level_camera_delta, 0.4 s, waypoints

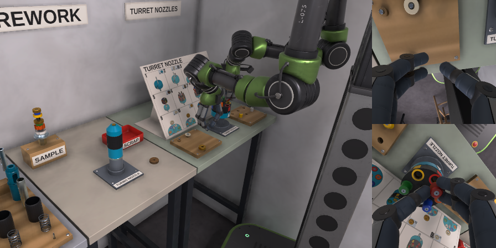R 201 444 1130, 0 100 0, 14 0 -99, 7, tips 0 -12 145, 12 12 147, -12 13 147. L 116 509 987, 0 100 0, 83 0 55, 15, tips 0 16 145, 12 -16 146, -12 -16 147. Base. Camera 602, 3 46 89, 100 -6 0

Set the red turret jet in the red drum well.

R500517501500500500493t500505498i500495498m500496499 L500500500500500500501t500500500i500500500m500501500 B500500500
